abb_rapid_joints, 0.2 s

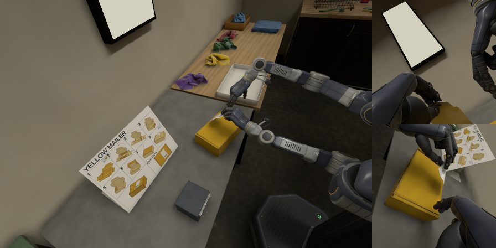R joints 25 83 -66 52 91 -78 -55, 643 -128 146, 12 -10 -99, 25 97 -7, 96, tips 15 -12 123, 24 106 124, 7 107 125, -10 40 66, -22 39 59. L joints -82 54 91 96 64 -14 -117, 619 38 179, 88 1 -47, -47 -1 -88, 0, tips 12 -44 123, 24 -53 124, 6 -54 124, -10 -43 56, -22 -42 51. Torso joints 507. Base. Camera 264 634 834, 52 -46 -72, -72 -69 -8
T_ROB_R: MoveAbsJ [24.6,82.8,-65.6,51.9,90.6,-78.0,-55.3], vmax, fine, tool0;
T_ROB_R: g_MoveTo 96.0;
T_ROB_R: Set_thumb [14.9,-12.1,122.8];
T_ROB_R: Set_index [23.7,105.7,123.9];
T_ROB_R: Set_middle [6.6,106.9,124.9];
T_ROB_R: Set_ring [-10.2,40.2,66.0];
T_ROB_R: Set_little [-21.7,39.4,59.2];
T_ROB_L: MoveAbsJ [-82.2,54.1,91.1,96.0,64.5,-14.1,-117.3], vmax, fine, tool0;
T_ROB_L: g_MoveTo 0.0;
T_ROB_L: Set_thumb [12.3,-44.3,122.8];
T_ROB_L: Set_index [23.8,-52.9,124.1];
T_ROB_L: Set_middle [6.1,-53.9,124.5];
T_ROB_L: Set_ring [-10.2,-43.2,55.8];
T_ROB_L: Set_little [-22.1,-42.0,50.7];
Set_torso [507.2];
Set_base [0.0,0.0,0.0];

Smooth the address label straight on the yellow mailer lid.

T_ROB_R: Set_thumb [14.9,-12.6,122.7];
T_ROB_R: Set_index [23.7,105.1,123.8];
T_ROB_R: Set_middle [6.6,106.7,125.0];
T_ROB_R: Set_little [-21.7,39.6,59.2];
T_ROB_L: g_MoveTo 0.1;
T_ROB_L: Set_thumb [15.4,-66.3,112.8];
T_ROB_L: Set_index [19.8,-38.9,118.1];
T_ROB_L: Set_middle [5.1,-36.9,114.5];
T_ROB_L: Set_ring [-10.7,-42.8,55.4];
T_ROB_L: Set_little [-21.5,-41.5,51.1];
